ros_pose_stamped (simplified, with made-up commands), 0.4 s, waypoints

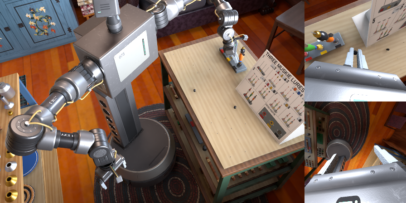R 366 -430 241, 0 0 -100, 0 -100 0, 110. L 417 531 181, 38 15 -91, 38 -92 0, 12. Base. Camera 857 -604 1355, -44 41 -80, 76 64 -9
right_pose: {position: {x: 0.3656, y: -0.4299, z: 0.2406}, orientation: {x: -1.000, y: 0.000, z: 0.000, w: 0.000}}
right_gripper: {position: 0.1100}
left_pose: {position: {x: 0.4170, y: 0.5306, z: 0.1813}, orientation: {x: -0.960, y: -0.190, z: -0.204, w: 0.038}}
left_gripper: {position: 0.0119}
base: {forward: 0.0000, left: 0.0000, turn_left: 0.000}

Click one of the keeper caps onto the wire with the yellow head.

right_pose: {position: {x: 0.3655, y: -0.4299, z: 0.2407}, orientation: {x: -1.000, y: 0.000, z: 0.000, w: 0.000}}
left_pose: {position: {x: 0.3566, y: 0.6333, z: 0.2310}, orientation: {x: -0.973, y: -0.103, z: -0.206, w: 0.025}}
left_gripper: {position: 0.0000}
